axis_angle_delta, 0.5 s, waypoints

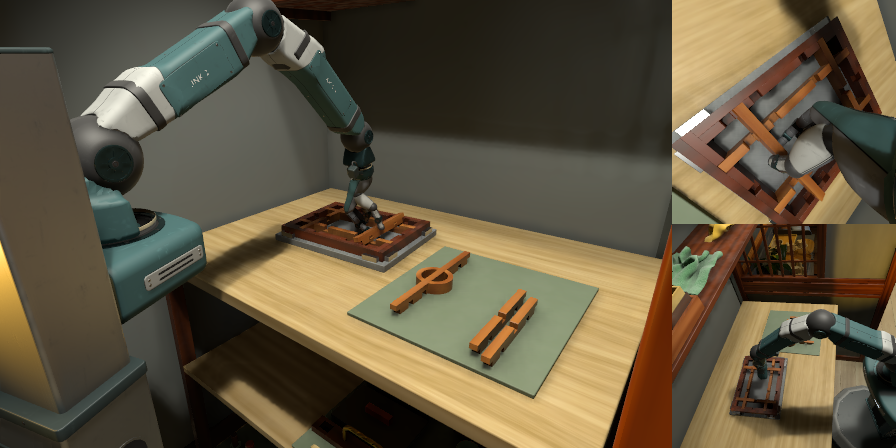R 614 -220 51, 1 -63 -78, 22 76 -61, 8, tips 15 31 124, 17 63 125, 7 45 63. Base. Camera -347 -526 452, 86 37 -36, 38 -92 -3

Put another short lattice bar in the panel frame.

position: 1.2 -0.4 0.0; gripper: 1.0; thumb: 0.0 -0.2 0.0; index: 0.0 0.1 0.0; middle: 0.0 0.0 0.0
base: 0.0 0.0 0.0
